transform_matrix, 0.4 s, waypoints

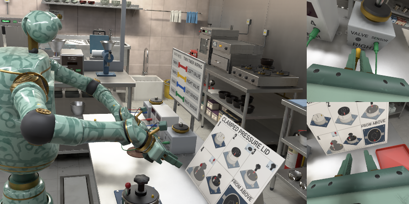R 536 -441 192, 83 1 -56, 1 -100 -1, 34. L 617 63 58, 82 -1 -57, -1 -100 1, 13. Base. Camera 154 -1380 708, 28 91 -29, 96 -27 7
right matrix: 0.563 0.005 0.827 0.536 -0.002 -1.000 0.008 -0.441 0.827 -0.006 -0.563 0.192; gripper: 0.034
left matrix: 0.569 -0.013 0.823 0.617 -0.002 -1.000 -0.014 0.063 0.823 0.007 -0.568 0.058; gripper: 0.013
base: 0.000 0.000 0.000

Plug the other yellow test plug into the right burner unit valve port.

right matrix: 0.562 0.006 0.827 0.536 -0.001 -1.000 0.008 -0.441 0.827 -0.005 -0.562 0.192
left matrix: 0.576 -0.004 0.818 0.632 0.001 -1.000 -0.006 0.066 0.818 0.004 -0.576 0.059; gripper: 0.000
